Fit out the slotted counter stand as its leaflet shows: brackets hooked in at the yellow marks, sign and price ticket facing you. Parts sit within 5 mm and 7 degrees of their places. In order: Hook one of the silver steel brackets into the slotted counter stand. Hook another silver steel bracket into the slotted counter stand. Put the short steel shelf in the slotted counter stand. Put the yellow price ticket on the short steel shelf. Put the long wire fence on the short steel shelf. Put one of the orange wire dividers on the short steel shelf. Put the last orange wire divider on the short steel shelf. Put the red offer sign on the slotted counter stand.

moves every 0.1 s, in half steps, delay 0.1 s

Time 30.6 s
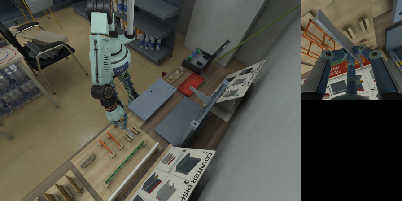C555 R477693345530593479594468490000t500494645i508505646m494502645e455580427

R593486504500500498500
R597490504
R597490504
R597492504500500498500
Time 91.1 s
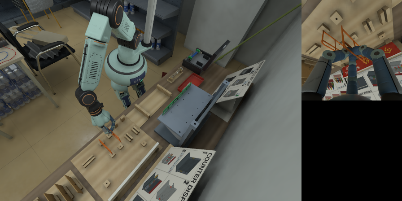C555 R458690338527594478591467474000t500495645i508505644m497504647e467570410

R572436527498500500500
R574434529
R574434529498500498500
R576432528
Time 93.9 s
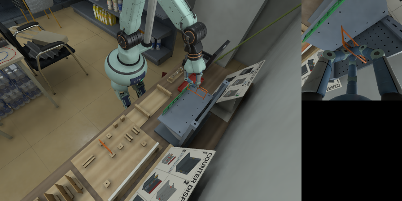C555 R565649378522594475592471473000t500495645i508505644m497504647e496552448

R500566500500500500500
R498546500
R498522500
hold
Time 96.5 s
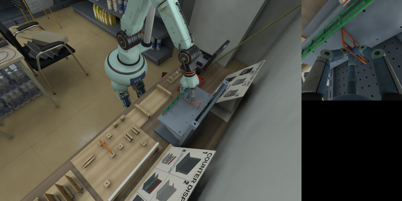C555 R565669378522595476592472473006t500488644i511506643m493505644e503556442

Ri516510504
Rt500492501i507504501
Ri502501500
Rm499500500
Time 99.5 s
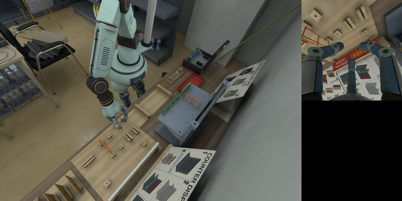C555 R466684340531592475590463475040t500472647i524514647m475514646e468567413

R406532460500500498500
R410532461
R423530466498500500500
R450530474
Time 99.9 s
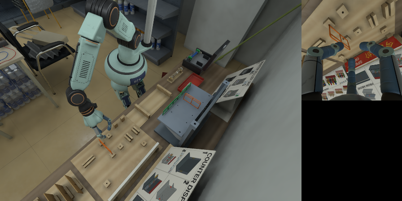C555 R446691332532591475589462475040t500472647i524514647m475514646e456578404

R478528483
R495518491
R499506496
hold
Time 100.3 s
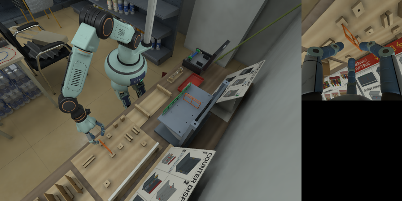C555 R441696328532591475589462475040t500472647i524514647m475514646e453582401

hold
R507518495500500498500t500505500i495498500m504498500
R515538488
R514542486t500505500i495497500m504498500
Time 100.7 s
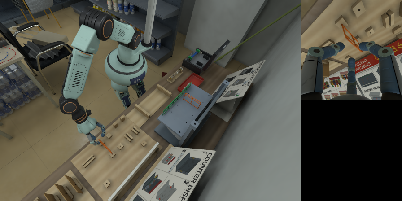C555 R442700327533591474589461475033t500476647i521512647m478513646e453584399

R513538490t500505500i495497500m504498500
R511532493t500505500i496497500m504498500
R509522493t500505500i495497500m504498500
R505512495t500505500i495497500m504498500
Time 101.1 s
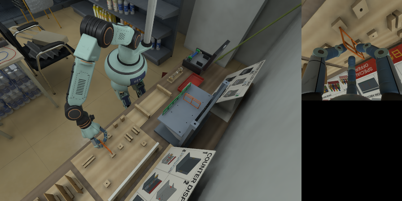C555 R445707325533591475589461475022t500482647i516509647m482510647e453589396

Rt500505500i495497500m504497500
Rt500505500i495497500m504497500
Rt500505500i495497500m504497500
Rt500505500i495497500m505498500
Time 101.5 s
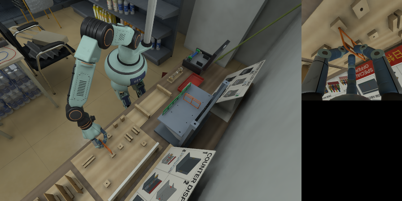C555 R445707325533591474589461475010t500488647i510506647m487507647e453589396

Rt500505500m505498500
Rt500506500i499499499m505497500
Rt500506500m505497500
R500502500m505497500
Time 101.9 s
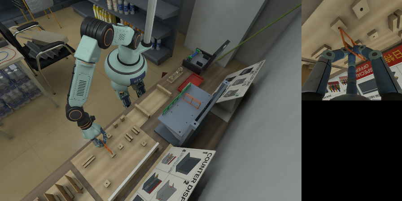C555 R445707325533591474589461475002t500493648i510506648m492505647e453589396

Rt500506496i491495495m506496496
Rt500515490i480488487m516490487
Rt500513492i483490489m514491489
Ri484490490m514490490
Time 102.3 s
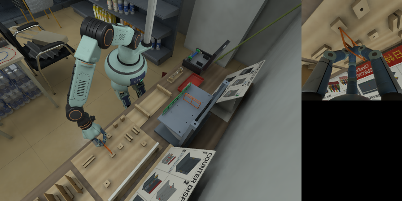C555 R445707325533591474589461475000t500496646i507505646m495505646e453589396

R500498500t500512493i483490489m514489490
R500488500t500513492i482489488m515489489
R500476500t500514492i481489487m517488488
R500464500t500515491i480489486m518488487
R500458500i479488485m519487486
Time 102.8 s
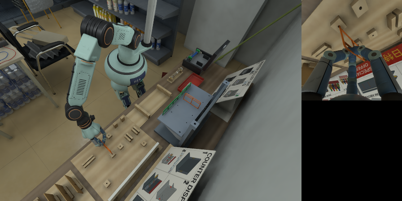C555 R445704325533591474589461475000t500496646i506504646m495505646e454586397

R500460500t500516490i479487484m520487485
R500468500t500517490i478487483m520486484
R500482500t500517489i477487482m521486483
Rt500518489i477486482m522485482
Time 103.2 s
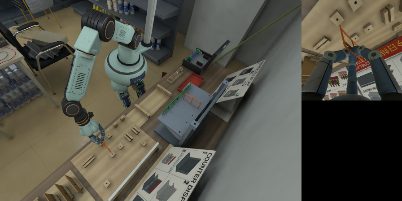C555 R445696325533591474589461475000t500497645i506504646m495505646e455583400

hold
hold
R508480503
R523460507m522485482
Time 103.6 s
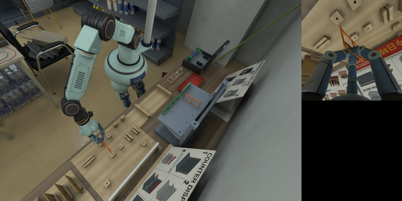C555 R445696325533591474589461475000t500497645i506504646m495505646e456582401

R542444513
R559438519500498500500
R569432521
R574428523t500518488i475485480m523484481
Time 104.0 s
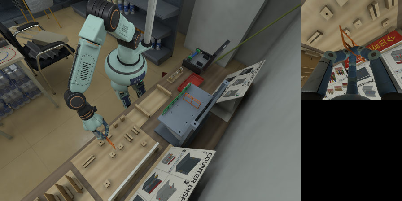C555 R455683328533591474589461476000t500497645i506504646m495505646e464572409

R574428525
R574428523t500521485i472484476m526483477
R574428523502498500500t500518488i475485480m523484481
R574428523t500521486i473484476m526483477
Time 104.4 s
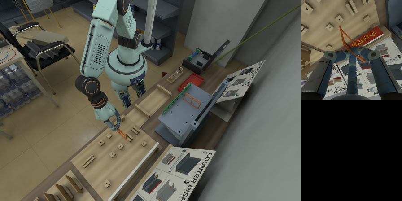C555 R471667333532591474589462476000t500497645i506504646m495505646e474562420

R574426523t500518488i475485480m523484481
R572428523t500520486i473484476m526483477
R574426525t500519487i474484478m525483479
R574428523t500518488i475485480m523484481
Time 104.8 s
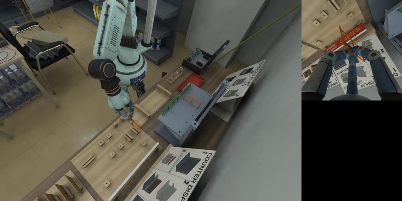C555 R488651338532591475589462476000t500497645i506504646m495505646e480555433

R576428522502498500500t500517489i477486481m522485482
R574430523
R576428522
R576430524500498498500t500519487i474484478m525483479
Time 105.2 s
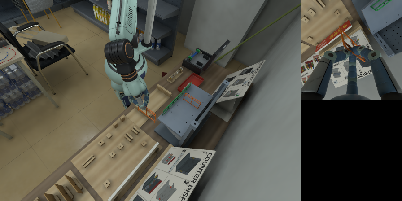C555 R504635343532592476590463476000t500497645i506504646m495505646e484552443

R580438526t500518488i475485480m523484481
R584444527t500517489i477486481m522485482
R590456529502498500500
R592476528t500518488i475485480m523484481
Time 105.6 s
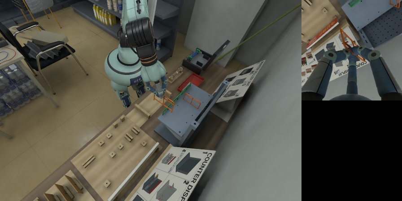C555 R522622349532592476590463477000t500497645i506504646m495505646e486551449

R588512527t500517489i477486481m522485482
R578548524t500519487i474485478m525483479
R557574517t500522485i471483475m527482476
R538592511t500524483i469482471m530481472
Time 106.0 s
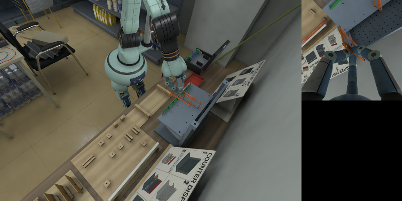C555 R540627355531592476590463477000t500497645i506504646m495505646e489551448

R521600507
R513600504
R506594501
R502586500500500500500
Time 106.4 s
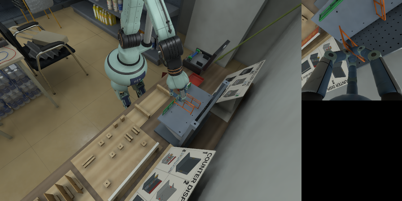C555 R545649356532592477590463477000t500498645i506504646m495506646e493554441

R500566500
R500546500
R498524502500500502500t500521485i471483475m527482475
Rt500516489i477486481m522485482
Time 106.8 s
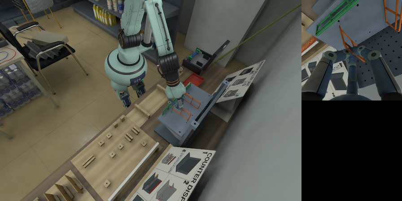C555 R545662356532592477590463477000t500498645i506504646m495506646e495556436

R500498500500500500500
hold
hold
R500510498502502498500
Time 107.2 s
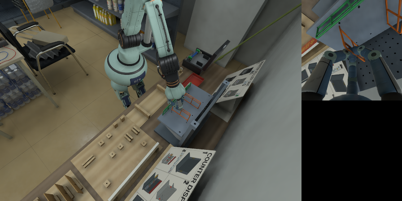C555 R545662356531592477590464477000t500497645i506504646m495505646e495556436

R500518498501504496500
R500512500
hold
hold
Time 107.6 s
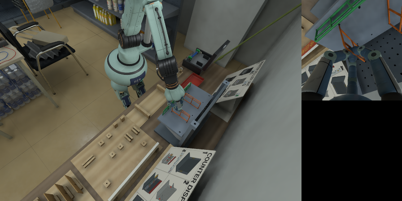C555 R545664356533592477589462476000t500497645i506504646m495505646e496557435

R500500500
R500502500
R500510500
R500518500
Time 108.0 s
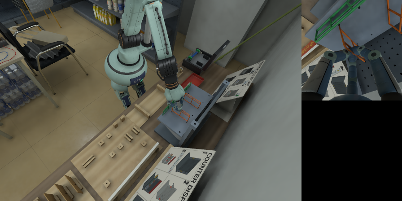C555 R545665356533592477589462476000t500497645i506504646m495505646e496557435

R500520500
R500518500
R500510500
R500504500
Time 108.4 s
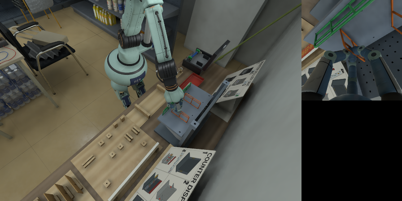C555 R545669356533592477589462475000t500497645i506504646m495506646e497558433

hold
Rt500519487i474484478m525483479
Rt500516490i478487484m520486484
Rt500505497i492495495m507495495
Rt500499500i501501500m499500500
Rt500496500i503502500m498501500
Rt500494500i504502500m497502500
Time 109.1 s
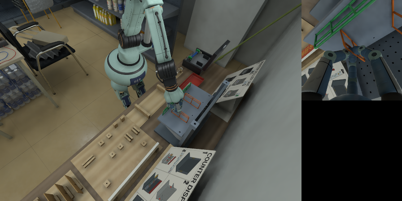C555 R545669356533592477589462476000t500496645i508505647m493507647e497558433

Rt500482501i514508500m487506500
Rt500473501i520511499m484507500
Ri516508499
Rt500492500i506503500
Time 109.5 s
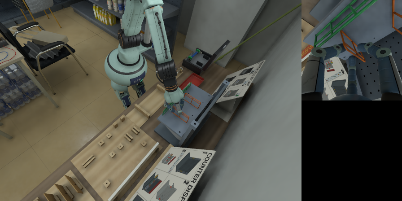C555 R545669356533592477589462476039t500471646i525515646m479513646e497558433

Rt500501501i499500501
hold
Rm499500500
Rt500501500i499499500
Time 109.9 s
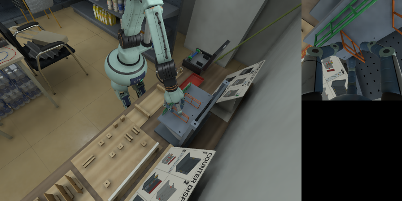C555 R545669356533592477589462476040t500471647i525515647m476514646e497558433

hold
hold
hold
R494478503t500490500i509505500m491505500
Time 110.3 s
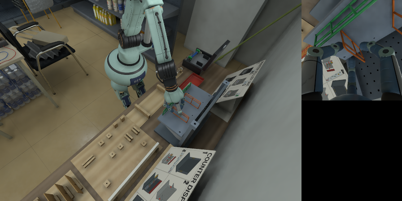C555 R545669356533592477589462476040t500472647i524514647m476514646e497558433

R484458504502500500500
R466454488504504501500
R449464464506508503500
R444496441507512505500
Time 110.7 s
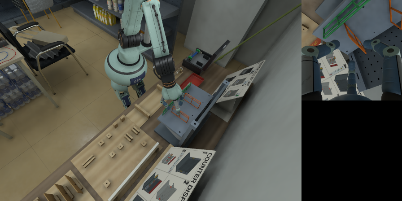C555 R538660353531593478589464472060t500462647i533519647m467519647e493556436

R444526425504514503500
R443538421502514502500
R441540421500514500500
R444540423498514498500
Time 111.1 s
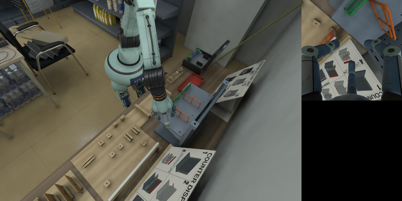C555 R525667336528594478586466462060t500462647i533519647m467519647e493563422

R443540421498514498500
R443538421502516500500
R446538422504516501500
R445540420509514507500
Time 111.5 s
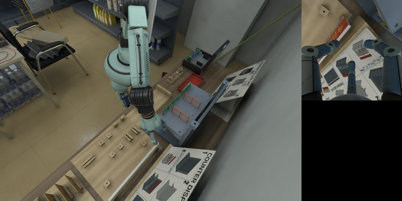C555 R513676319526594477581466452060t500462647i533519647m467519647e489573408

R447540420515514510500
R447538418520514516500
R447538418523514519500
R450536424518512516500
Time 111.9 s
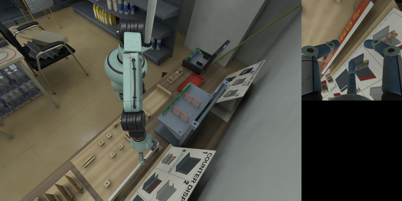C555 R500684301513599490578483440060t500462647i533519647m467519647e487594390

R455534435511512511500
R470534457505508507500
R487532477502504504500
R497516492
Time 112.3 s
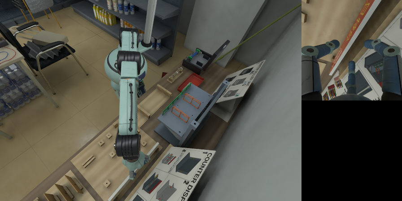C555 R493692292507600496575492434060t500462647i533519647m467519647e484617380

R500506498
hold
hold
hold
R502518500
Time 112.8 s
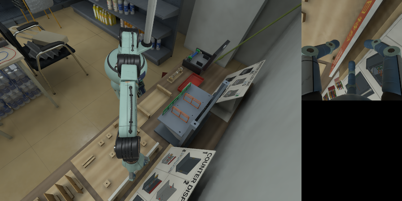C555 R493692292507600496575492434060t500462647i533519647m467519647e484617380

R502536500
R502542500
R500542500
R500534500498500500500
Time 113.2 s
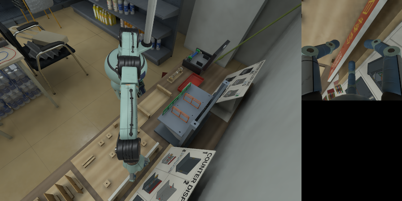C555 R493700292507600496575492434060t500462647i533519647m467519647e484621379

R500526502
R500514502
hold
hold
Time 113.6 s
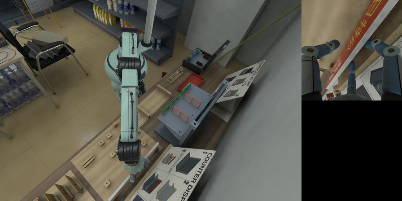C555 R493704292507600495575492434060t500462647i533519647m467519647e484621379

hold
Rt500513502i492495500m508495500
Rt500512502
Rt500514501i493496500m507496500
Rt500517498
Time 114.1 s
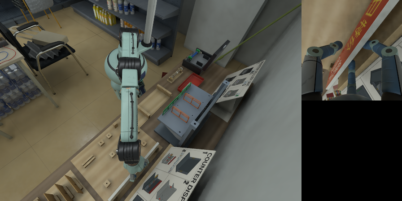C555 R493704292507600495575492434043t500473649i527515647m473515647e484621379

Rt500518496
Rt500518495
Rt500513495
Rt500519491
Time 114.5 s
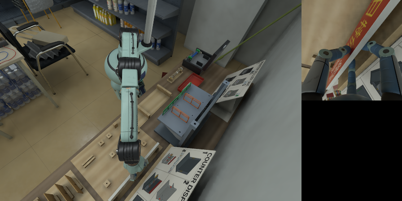C555 R493704292507600495575492434029t500491646i525516647m475516647e484621379

Rt500519491i499496499m500496500
Rt500519490i499492498m500492499
Rt500519489i499486497m501486498
Rt500518488i497483496m503483497
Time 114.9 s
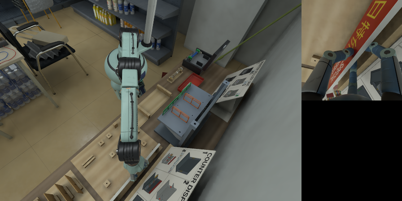C555 R493704292507600495575492434028t500497645i525520647m475520647e484621379

R500498500t500518487i495482495m505482496
R502488498
R502474500
R500462500
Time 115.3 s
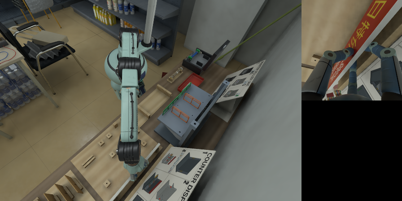C555 R493703292507600495575492434027t500497645i525519647m475518647e484620379

R498456500
R500460500
R500466500
R500480500
